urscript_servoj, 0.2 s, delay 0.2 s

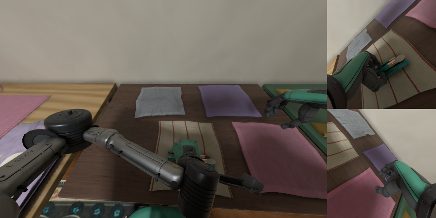R joints -33 73 61 130 84 -70 6, 446 -369 902, 0 -1 -100, 94 35 0, 35, tips 15 22 124, 21 72 125, 4 72 125, -12 73 122, -28 75 109. L joints 81 13 -93 131 30 -110 104, 344 -88 789, 1 -1 -100, -100 6 -1, 3, tips 18 -33 106, 18 -58 107, 6 -45 64, -10 -42 58, -22 -42 52. Torso joints 154. Base. Head 3 32. Camera 209 -20 1195, 68 6 -73, 5 -100 -3
servoj([-0.5674, 1.2767, 1.0586, 2.2717, 1.4645, -1.2262, 0.0990]) # right
rq_move(161) # right
set_thumb([0.015, 0.022, 0.124]) # right
set_index([0.021, 0.072, 0.125]) # right
set_middle([0.004, 0.072, 0.125]) # right
set_ring([-0.012, 0.073, 0.122]) # right
set_little([-0.028, 0.075, 0.109]) # right
servoj([1.4142, 0.2316, -1.6207, 2.2796, 0.5171, -1.9118, 1.8163]) # left
rq_move(247) # left
set_thumb([0.018, -0.033, 0.106]) # left
set_index([0.018, -0.058, 0.107]) # left
set_middle([0.006, -0.045, 0.064]) # left
set_ring([-0.010, -0.042, 0.058]) # left
set_little([-0.022, -0.042, 0.052]) # left
set_torso([0.154])
set_base([0.000, 0.000, 0.0000])
set_head([0.0518, 0.5574])

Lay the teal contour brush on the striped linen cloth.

servoj([-0.5657, 1.2759, 1.0612, 2.2721, 1.4669, -1.2287, 0.0979]) # right
rq_move(160) # right
set_index([0.021, 0.073, 0.125]) # right
set_little([-0.027, 0.075, 0.109]) # right
servoj([1.4120, 0.2332, -1.6272, 2.2777, 0.5115, -1.9043, 1.8177]) # left
rq_move(255) # left
set_thumb([0.018, -0.036, 0.105]) # left
set_index([0.019, -0.054, 0.105]) # left
set_ring([-0.010, -0.041, 0.058]) # left
set_base([0.000, 0.000, -0.0001])
